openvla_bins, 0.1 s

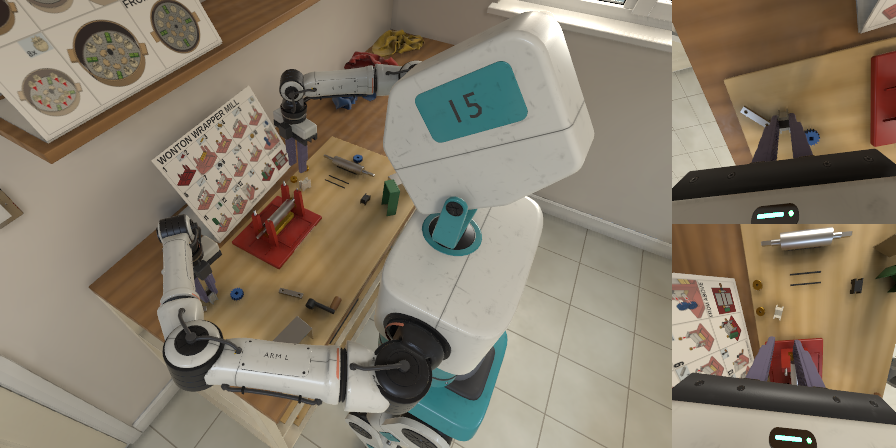R -116 -179 1134, -3 63 77, 71 55 -43, 34. L -333 181 984, 0 64 76, 58 -62 52, 18. Base. Camera 1773, 0 -64 -77

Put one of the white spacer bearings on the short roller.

134 123 145 128 132 131 69 128 128 128 128 128 128 15 128 128 128
